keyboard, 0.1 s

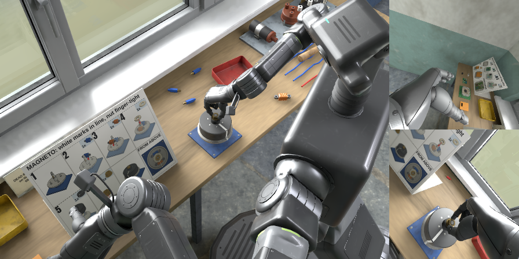R 52 1110 851, 1 100 1, -89 0 46, 6, tips 16 31 125, 16 62 126, 6 44 73, -10 41 65, -22 39 59. L -274 774 293, -66 65 38, 38 -14 91, 96, tips 15 12 123, 21 -106 124, 4 -106 125, -13 -107 122, -28 -104 102. Base. Camera 1237, -1 81 58, 100 2 0

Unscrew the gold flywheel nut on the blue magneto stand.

R> q10 x6 thumb 0 1 0 index 0 -1 -1 middle 0 0 -1 ring 0 0 -1 L> d1
